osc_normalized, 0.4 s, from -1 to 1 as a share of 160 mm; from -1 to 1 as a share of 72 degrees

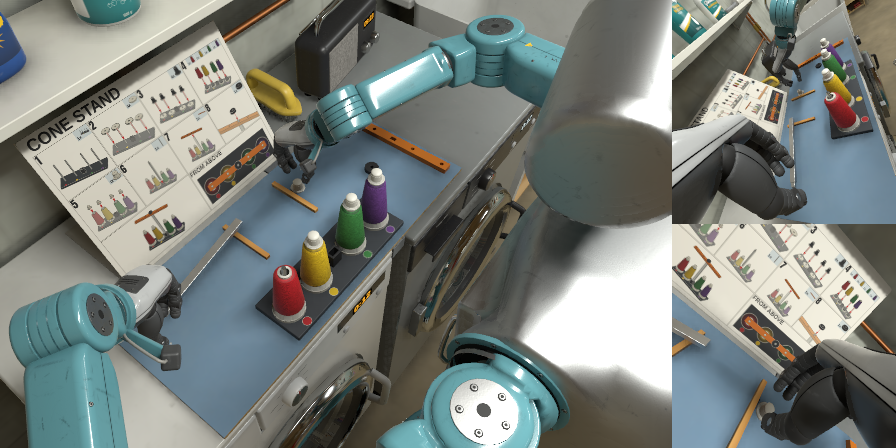R 564 -74 96, 0 -1 -100, 100 -7 0, 28, tips 15 25 124, 21 68 126, 4 68 125. L 443 313 213, 0 0 -100, -57 82 0, 28, tips 15 -25 125, 21 -68 126, 4 -69 126. Base. Camera 64 435 859, 38 -47 -79, -78 -62 0

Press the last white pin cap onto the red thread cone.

[0.132, -0.118, -0.192, 0.006, 0.005, -0.069, 0.42, 0.000, 0.000, 0.000, 0.000, 0.000, 0.000, 0.000, 0.000, 0.000, 0.000, 0.000, 0.000, 0.000, 0.000, 0.000, 0.41, 0.000, 0.000, 0.000, 0.000, 0.000, 0.000, 0.000, 0.000, 0.000, 0.000, 0.000, 0.000]
